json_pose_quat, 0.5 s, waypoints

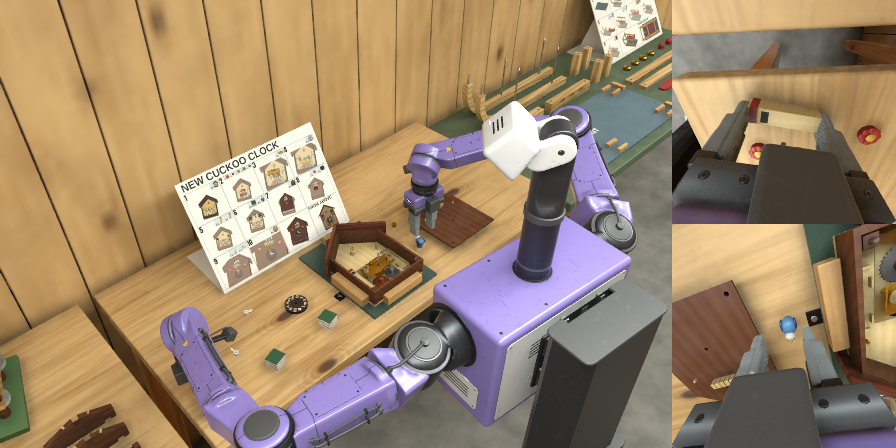R 517 -157 917, 0 0 -100, 3 100 0, 42. L 415 536 872, 0 0 -100, 99 -11 0, 77. Base. Camera -460 726 2031, 65 -41 -64, -57 -82 -5
{"right": {"position": [0.517, -0.157, 0.917], "rotation": [0.001, 0.013, 1.000, 0.000], "gripper": 0.042}, "left": {"position": [0.415, 0.536, 0.872], "rotation": [0.001, 0.746, 0.666, -0.002], "gripper": 0.077}, "base": [0.000, 0.000, 0.000]}

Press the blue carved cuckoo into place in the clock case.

{"right": {"position": [0.518, -0.151, 0.885], "rotation": [0.000, 0.012, 1.000, -0.001], "gripper": 0.035}, "left": {"position": [0.416, 0.536, 0.871], "rotation": [-0.001, 0.749, 0.663, 0.002], "gripper": 0.067}}
